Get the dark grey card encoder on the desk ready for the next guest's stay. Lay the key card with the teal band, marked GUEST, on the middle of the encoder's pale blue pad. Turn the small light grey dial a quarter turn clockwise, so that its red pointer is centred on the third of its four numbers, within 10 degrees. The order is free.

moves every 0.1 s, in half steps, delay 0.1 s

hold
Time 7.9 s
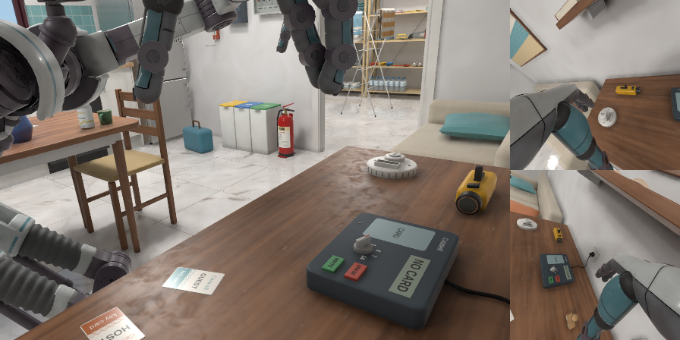C520 R495508328501600500599499512119t521486652i530630654m506630655e360433343 L530508472501600500401501488119t522514652i530370654m506370654e468483577

hold
Ri501500500m501500500
Ri503500500m502500500
Rm503500500
Ri503501500
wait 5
R500502500 L500502500
Re501494499 Le499496501
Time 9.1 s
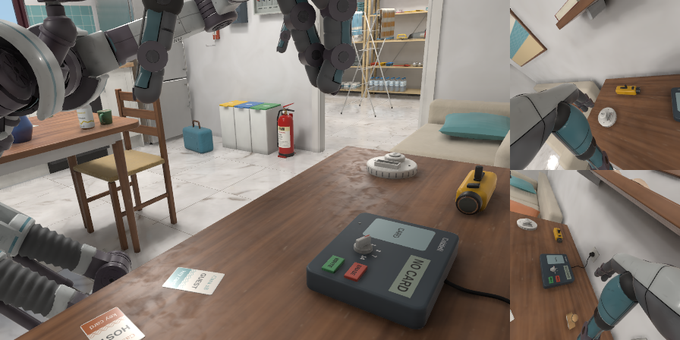C520 R495508329501600500599499512119t521486652i534630654m509630655e360433343 L530508472501600500401501488119t522514652i530370654m506370654e468483577

Re501488496 Le499492501
Re503484494 Le497488503
Re504482493 Le497490503
Re504480493 L500502500e497488503
Re505478491 Le497486503
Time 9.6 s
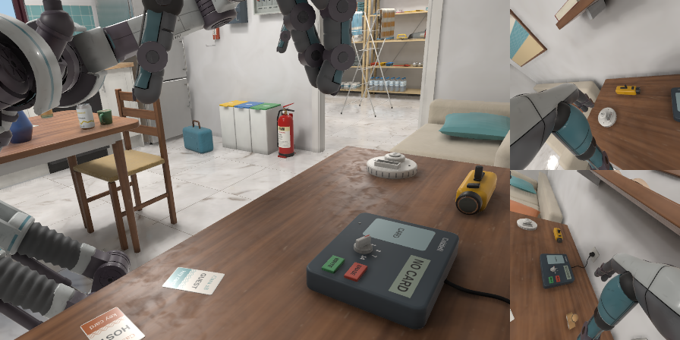C520 R495508329501600500599499512119t521486652i534630654m509630655e360429342 L530508472501600500401501488119t522514652i530370654m506370654e467480577

Re505476491 L500504500e497484503
R500502500e505472491 Le496482504
Re507470490 Le496480504
Re508468488 Le496478504
Re508468488 Le496476504
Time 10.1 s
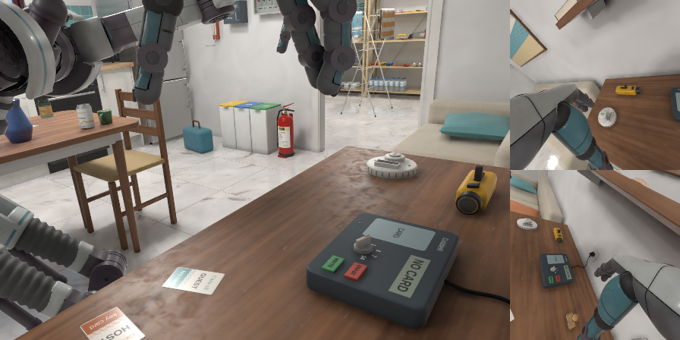C520 R495508328501600500599499512119t521486652i534630654m509630655e362422339 L530508472501600500401501488119t522514652i530370654m506370654e466475578

R500502500e508468488 Le496478504
Re510468490 L500502500e496478504
Re510468490 Le496478504
Re510468490 Le497478503
Re511468488 Le496478502
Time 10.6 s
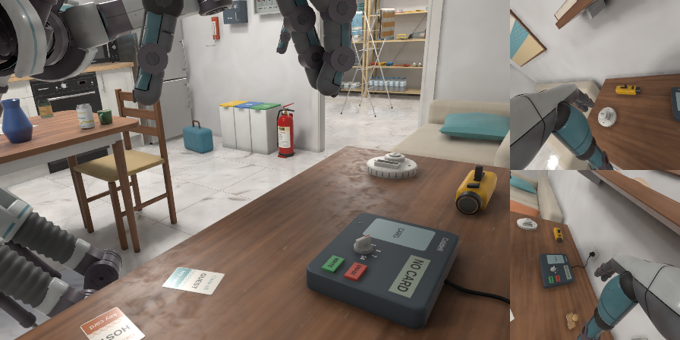C520 R495508329501600500599499512119t521486652i534630654m509630655e364414336 L530508472501600500401501488119t522514652i530370654m506370654e465470579

Re511466488 Le496476502
Re512466490 Le494474503
Re512468490 Le494474503
Re512470490 Le494476500
Re511470488 Le494476500
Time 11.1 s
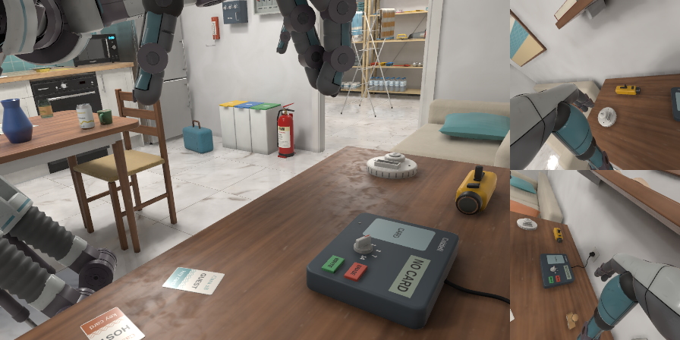C520 R495508329501600500599499512119t521486652i534630654m509630655e367406334 L530508472501600500401501488119t522514652i530370654m506370654e464463579

Re514468488 Le494474500
Re514468488 Le492470500
R499498501e514468488 Le490470499
Re515468487 L497500500e490468499
R500498500e514472488 Le490470499
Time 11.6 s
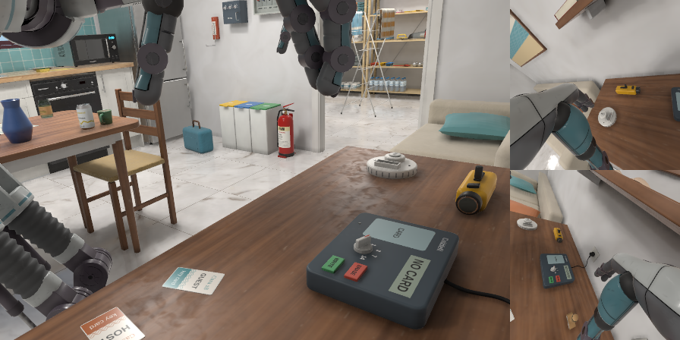C520 R495508329501600500599499512119t521486652i534630654m509630655e370398330 L530508472501600500401501488119t522514652i530370654m506370654e462456579

Re511478491 Le491476497
Re508484494 L500500500e494484497
R500496500e504486496 Le494486497
Re503488497
hold
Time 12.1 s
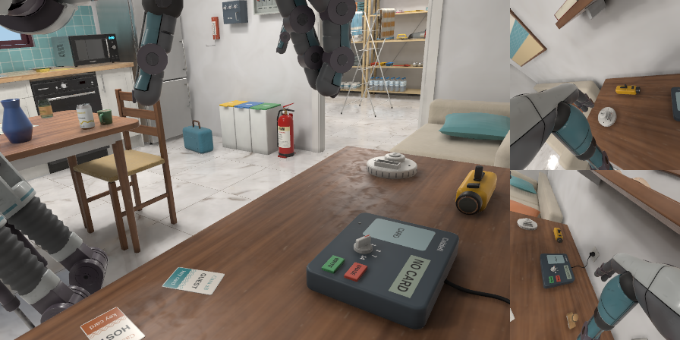C520 R495508329501600500599499512119t521486652i534630654m509630655e373394329 L530508472501600500401501488119t522514652i530370654m506370654e461451578

hold
hold
hold
hold
hold
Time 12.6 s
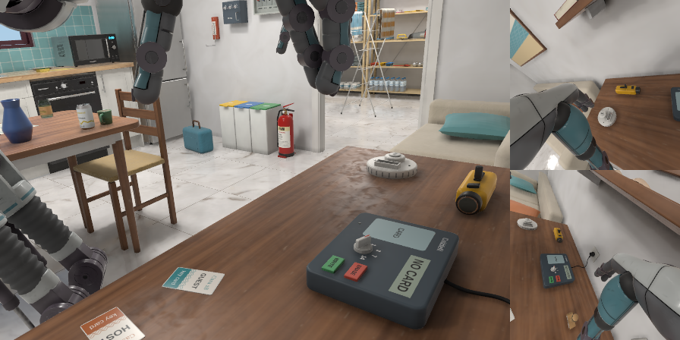C520 R495508329501600500599499512119t521486652i534630654m509630655e373394329 L530508472501600500401501488119t522514652i530370654m506370654e460451578

R495514509500494500500t500502501i500497501m500498500e504500498
R486532517500490500500t500505501i500494501m500494500e510504495
R480550528500484503500t500509501i500491501m500491500e512510492
R476558532500482503500t500511501i500490500m500489500e509520487
R474564536500480503500t500511501i500490500m500489500e506532479
R474562536500480503500i500490500m500489500e502540474
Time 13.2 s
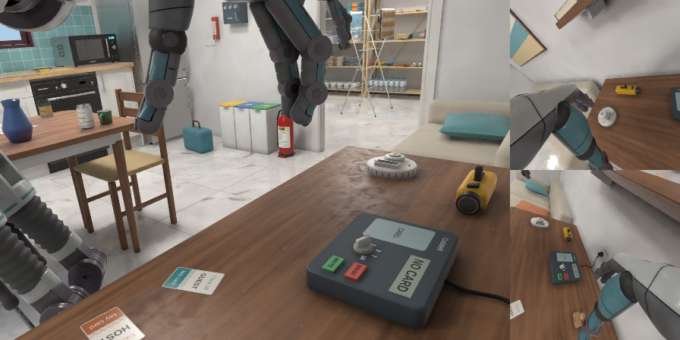C520 R490518334499600500597501523102t521496653i534618655m509619654e375397326 L530508472501600500401501488119t522514652i530370654m506370654e460451578

R474564536499478504500i500490500m500490500
R473566535499478504500t500501498i500490500m500489500
R473564538500478503500t500505499i500490500m500489500
R473564538500480503500t500508500i500489500m500489500
R473564538500480503500t500510500i500489500m500489500
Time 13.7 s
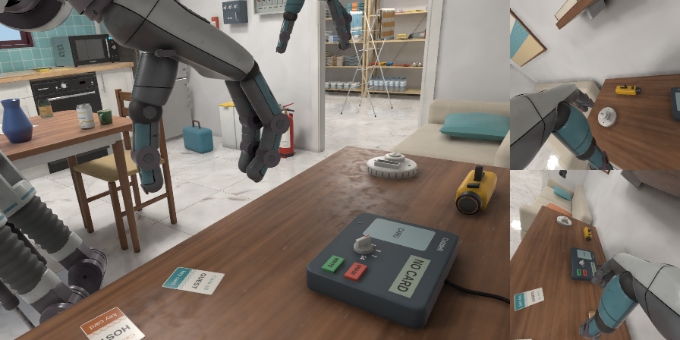C520 R484535343497600498591504541076t522505653i534602655m509602655e377408320 L530508472501600500401501488119t522514652i530370654m506370654e460451578

R473564538499482501500t500511500i500489500m500489500
R474564536499484501500t500510500i500489500m500489500e518538484
R474564536499484501500t500510500i500494500m500494500
R473564538500486503500t500510500i500494500m500495500
R472566539500490503500t500511500i500496500m500496500
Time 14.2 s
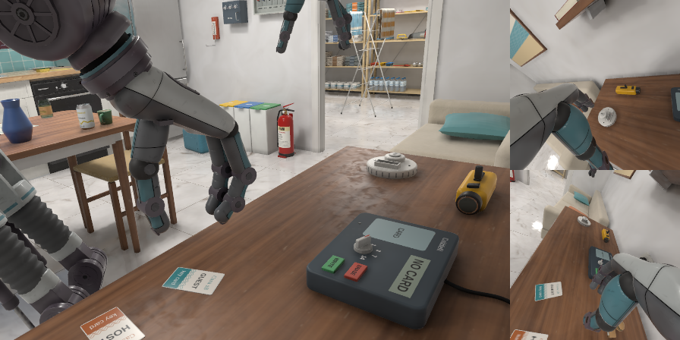C520 R477551353495600497584506554046t522521654i534587655m509587655e382417317 L530508472501600500401501488119t522514652i530370654m506370654e460451578

R473564538499492501500t500507500i500499500m501500500
R474562536500492500500t500507499i499495499m500495499
R476556535t500501500i500499500m500499500
R478550529500498500500t500503500
R482538522t500507498i500498499m500498499
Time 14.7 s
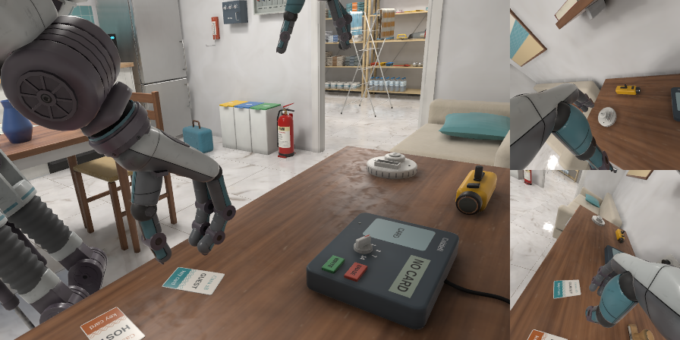C520 R470567362495600496581507559032t522530653i533582655m509583654e393421317 L530508472501600500401501488119t522514652i530370654m506370654e460451578

R489526515t500502500i500501500m500501500
R495514509m500501500
R499506504
hold
hold
